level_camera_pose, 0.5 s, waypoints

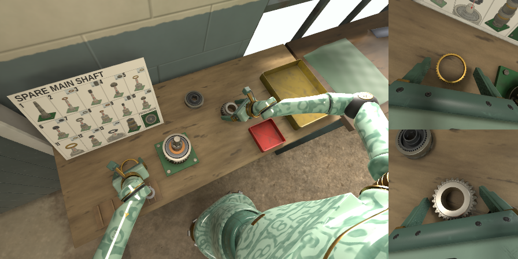R 250 760 408, -46 81 37, 64 0 77, 106. L -186 739 121, -33 81 49, 83 0 57, 92. Base. Camera 783, 9 93 36, 100 -10 0
R562690352454581537564500577106 L454685280467581549583500557092 B500500500

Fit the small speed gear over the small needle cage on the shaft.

R563690352454581537564500577066
